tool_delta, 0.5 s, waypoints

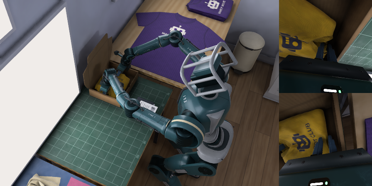R -47 1544 1347, -31 95 5, 41 9 91, 19. L -129 1546 1176, -17 98 6, -41 -2 -91, 13. Base. Camera 1579, 5 79 61, 100 -6 0

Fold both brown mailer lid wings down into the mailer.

R510497441 L498504439500492500503 B500500500
